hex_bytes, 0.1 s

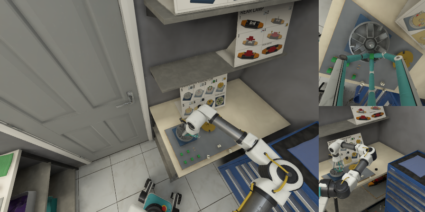R 218 835 341, 13 98 16, 92 -18 35, 12, tips 0 -14 199, 11 7 199, -10 5 199. Base. Camera 921, 0 82 57, 100 0 0

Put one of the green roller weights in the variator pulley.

80280081B8068047E1FF2800800800800800800800800800800800800
